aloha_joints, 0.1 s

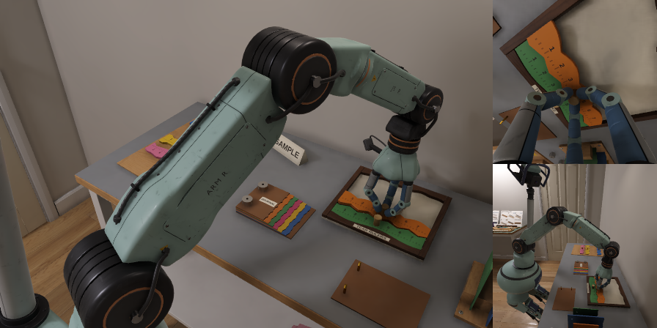R joints 19 37 74 1 67 37, 508 -196 36, -15 0 -99, 55 -83 -8, 8, tips 0 -12 146, 9 6 145, -12 6 146. Torso joints 207. Base. Camera -214 -358 665, 64 48 -60, 59 -81 -2
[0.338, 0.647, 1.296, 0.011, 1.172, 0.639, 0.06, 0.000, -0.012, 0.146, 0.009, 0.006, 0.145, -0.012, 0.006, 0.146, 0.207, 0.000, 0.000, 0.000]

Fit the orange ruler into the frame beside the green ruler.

[0.331, 0.643, 1.312, -0.007, 1.154, 0.655, 0.00, -0.001, 0.001, 0.139, -0.006, -0.001, 0.136, 0.007, -0.006, 0.134, 0.207, 0.000, 0.000, 0.000]
